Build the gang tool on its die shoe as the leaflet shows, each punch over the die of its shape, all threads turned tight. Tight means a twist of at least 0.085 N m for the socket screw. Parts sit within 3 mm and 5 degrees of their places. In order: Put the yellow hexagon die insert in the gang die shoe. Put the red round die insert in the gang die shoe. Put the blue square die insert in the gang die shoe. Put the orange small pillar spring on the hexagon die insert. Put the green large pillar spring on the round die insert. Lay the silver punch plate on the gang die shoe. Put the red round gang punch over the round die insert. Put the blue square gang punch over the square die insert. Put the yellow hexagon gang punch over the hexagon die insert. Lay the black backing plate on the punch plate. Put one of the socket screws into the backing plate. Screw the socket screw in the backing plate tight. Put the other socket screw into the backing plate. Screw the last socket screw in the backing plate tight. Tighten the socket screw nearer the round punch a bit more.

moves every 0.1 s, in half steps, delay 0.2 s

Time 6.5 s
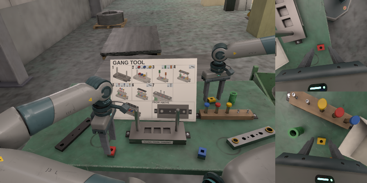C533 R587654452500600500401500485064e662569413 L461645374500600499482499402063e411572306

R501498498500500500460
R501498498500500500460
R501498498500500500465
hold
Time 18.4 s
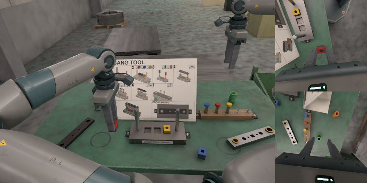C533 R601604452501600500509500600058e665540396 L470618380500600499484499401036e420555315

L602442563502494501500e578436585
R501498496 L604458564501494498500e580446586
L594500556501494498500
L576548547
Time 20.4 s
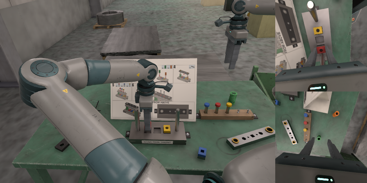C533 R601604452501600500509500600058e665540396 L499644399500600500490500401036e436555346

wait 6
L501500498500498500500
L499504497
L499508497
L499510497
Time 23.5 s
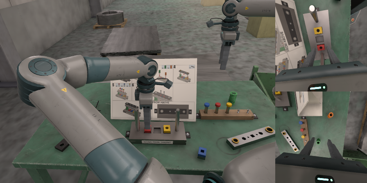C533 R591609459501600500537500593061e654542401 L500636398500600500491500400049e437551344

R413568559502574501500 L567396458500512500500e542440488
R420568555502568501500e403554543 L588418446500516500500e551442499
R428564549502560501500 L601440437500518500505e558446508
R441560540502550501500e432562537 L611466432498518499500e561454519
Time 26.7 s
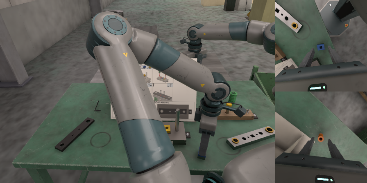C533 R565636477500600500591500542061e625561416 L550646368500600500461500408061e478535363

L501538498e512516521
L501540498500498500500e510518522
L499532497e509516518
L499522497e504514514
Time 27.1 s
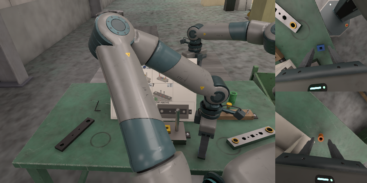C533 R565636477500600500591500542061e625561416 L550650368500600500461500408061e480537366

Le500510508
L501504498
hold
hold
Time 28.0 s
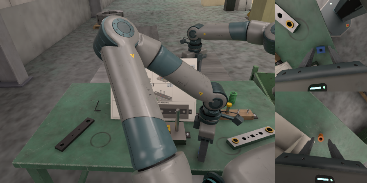C533 R565636477500600500591500542061e625561416 L550654368500600500462500407040e481538367

L501500498500500500490
L501500498500500500490
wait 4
L501482498
L501464498
L498434499e473474466
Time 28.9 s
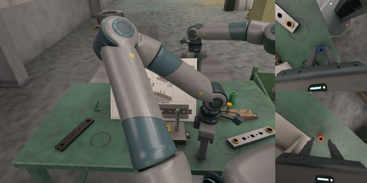C533 R565636477500600500591500542061e625561416 L550654368499600500462499407035e481538367

L494412500e462468455
L479396512500496500500e446470445
L461394525500492500500e430482443
L436416545500486500500e418500447
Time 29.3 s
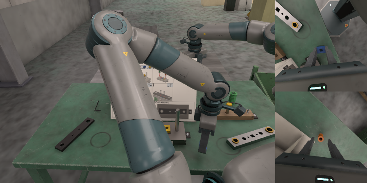C533 R566636477500600500591500542061e625561416 L549641368500600500463500407035e475533360

L415446559500482500500e413516456
L401474570500480500500e416530468
L395492574500478500500e422536476
L395504574502478501500e431540481
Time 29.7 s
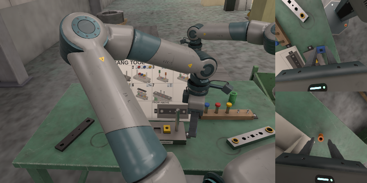C533 R565636477500600500591500542061e625561416 L536629378500600499471499404035e461534352

L398510571501478503500e440540484
L407518563501482503500e450540491
L420526557501484503500e461538498
L438538544501488503500e471536506
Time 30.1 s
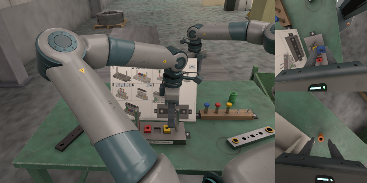C533 R565636477500600500591500542061e625561416 L519631391501600499484499401035e449541348

L456546533501490503500e481534513
L475548519e489530515
L489542509e493524515
L495532503e496518513
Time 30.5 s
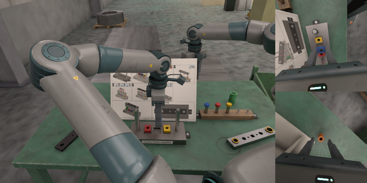C533 R565636477500600500591500542061e625561416 L510638397500600499490499401035e445546349

L501522498e498512512
L501516498e499510510
L503512497e500508508
hold
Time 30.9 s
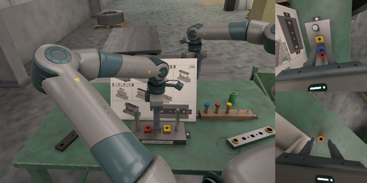C533 R565636477500600500591500542061e625561416 L509644398500600500490500400035e444549351

hold
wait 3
L500500500
L500504500500498500500
L501508498
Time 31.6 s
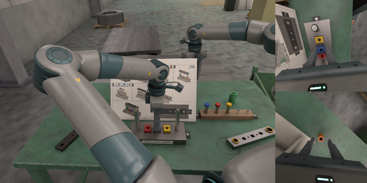C533 R565636477500600500591500542061e625561416 L509645398500600500490500400035e444549351

L501508498
L501510498
L501510498
L501510496
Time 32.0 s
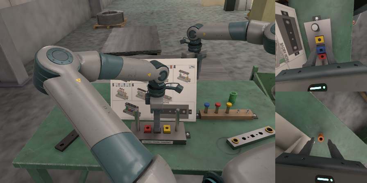C533 R565636477500600500591500542061e625561416 L509646398500600500491500400035e444550352

L501510496
L501510498
L501510498
L501506498
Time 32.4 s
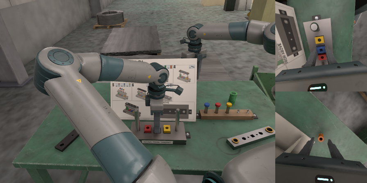C533 R565636477500600500591500542061e625561416 L509648398500600500491500400035e444551353

hold
hold
L501500498500500500513
hold
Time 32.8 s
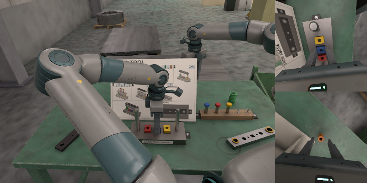C533 R565636477500600500591500542061e625561416 L509650398500600500491500400035e444552353

hold
hold
R503500499 L503496499
R503510497 L503482499
R503522497 L501462498
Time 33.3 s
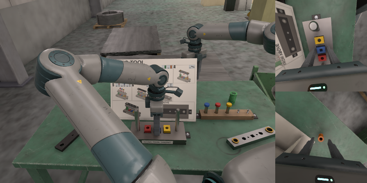C533 R565636477500600500591500542061e625561416 L509650398500600499491499400048e444552353

R501536496 L499436497e501474477
R501540496 L495414496e499464468
R501540496 L487394494e497460457
R501536496 L476382488e489462448
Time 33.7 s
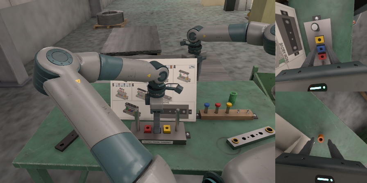C533 R565640477500600500591500542061e625563417 L509643398500600500491500400048e444548349

R501528496 L459382483e479470439
R501518496 L442386478500500500503e470478434
L422400474e461490429
R501502498500500500460 L409414470e454500425
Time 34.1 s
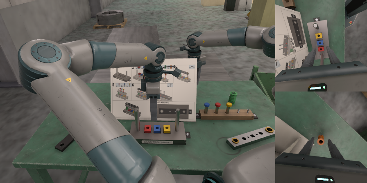C533 R566647477500600500591500542061e626565418 L504623396500600500491500400048e440542339

R501500498500500500460 L398432464e450514426
R501498498500500500460 L390448462499500502503e447524427
R501498498502500501490 L387462461e447532429
R501498498502500501490 L385470460e450534432
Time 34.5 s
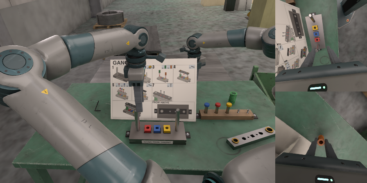C533 R566647477501600500591500542030e626566418 L488609391501600500491500400054e431543324

R501498498500500500490 L392476462e456534438
L402480465e464534447
L415486469e471530458
L426490475499500502503e477528466
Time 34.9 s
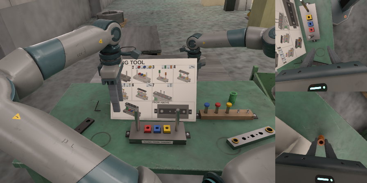C533 R565647477501600500591499542030e626566418 L468604385501600500491500400054e423549312

L439494479e481522473
L453500483
L468504488
L481506492
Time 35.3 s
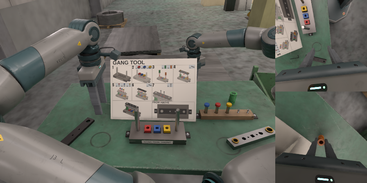C533 R565647477501600500591500542030e626566418 L456603381501600500491500400057e419554306

hold
hold
hold
hold
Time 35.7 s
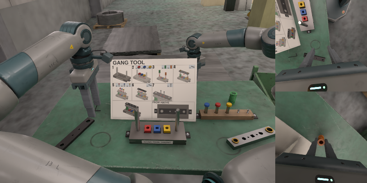C533 R565647477501600500591500542030e626566418 L452604380500600500491500400057e418555305

hold
L504498499
L505498497
hold
L505498497
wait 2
R503480499
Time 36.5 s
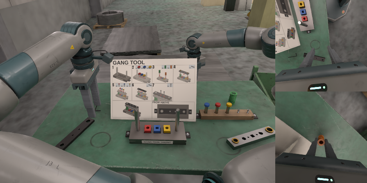C533 R565647477501600500591500542030e626566418 L452604380500600500491500400057e418555305

R503460499
R503426499
R506402495
R512380489
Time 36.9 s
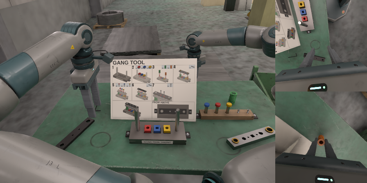C533 R565642477501600500591500542030e626563417 L452604380500600500491500400057e418555305

R521374479
R541378462
R559392445e562434463
R576418425499498502500e593436456
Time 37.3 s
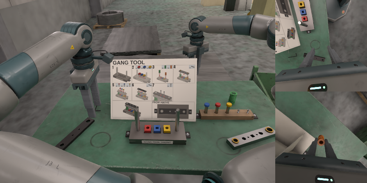C533 R568622474501600500591499542030e628554413 L452604380500600500491500400057e418555305

R585442409e609444452
R577458392498496499500e610454450
R560462380498496499500e596458448
R527464372e568458450
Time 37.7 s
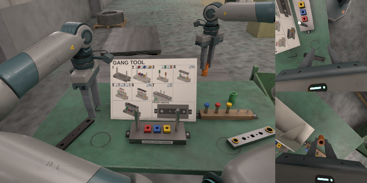C533 R581610460500600501590500543030e647543404 L452604380500600500491500400057e418555305

R497466369498496499500e539458456
R462472373e502460465
R437478380e473460473
R415486390498498499500e447464481
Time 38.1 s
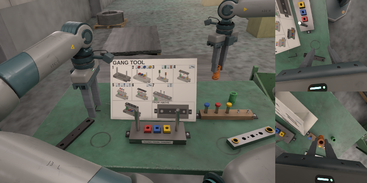C533 R582604438500600501589499545030e656535395 L453604380500600500491500400057e418555305

R404490399498496499500e431466487
R396494405e419470490
R392496410e411472489
R391498414499498502500e405476489
